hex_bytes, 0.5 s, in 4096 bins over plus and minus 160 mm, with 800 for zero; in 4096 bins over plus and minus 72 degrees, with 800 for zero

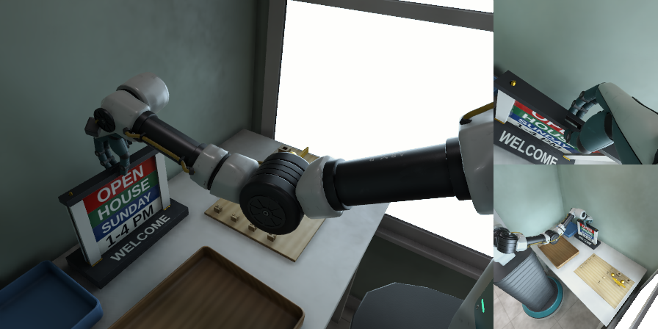R -277 464 626, -1 100 0, -84 -1 54, 23, tips 15 28 124, 24 66 125, 6 66 125, -10 41 58, -20 38 54. Base. Camera 698, 2 58 81, 100 -3 0

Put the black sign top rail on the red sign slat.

800804850800800800C807F272B83780C86F81A805876827800800800800800800800800800
